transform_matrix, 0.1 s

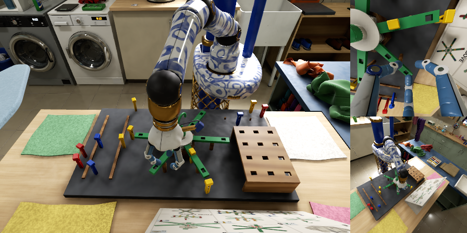R 628 -251 120, 2 -2 -100, 97 -24 2, 33, tips 0 -24 147, 21 12 147, -21 12 147. Base. Camera 965 -214 614, -73 -2 -69, -2 100 -1
matrix: 0.245 0.969 0.019 0.628 0.969 -0.245 -0.018 -0.251 -0.013 0.023 -1.000 0.120; gripper: 0.033; thumb: 0.000 -0.024 0.147; index: 0.021 0.012 0.147; middle: -0.021 0.012 0.147
base: 0.000 0.000 0.000

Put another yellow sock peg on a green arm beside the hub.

matrix: 0.108 0.994 0.027 0.606 0.994 -0.108 -0.017 -0.303 -0.014 0.028 -0.999 0.118; index: 0.022 0.012 0.147
